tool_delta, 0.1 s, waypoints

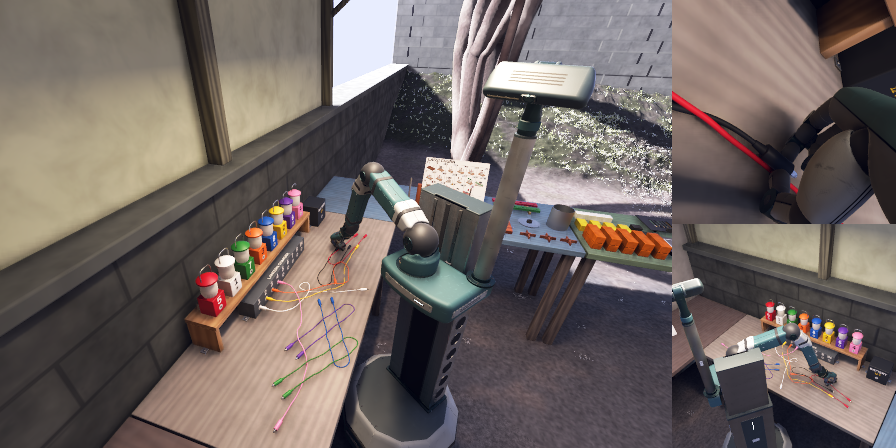R 33 993 1426, 18 97 17, -69 0 72, 2, tips 17 34 106, 18 58 108, 7 44 67. Base. Camera 1752, 1 51 86, 100 -2 0

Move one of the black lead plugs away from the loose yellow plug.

R501507496497492492498t500503499i500497499m500500499 B500500500
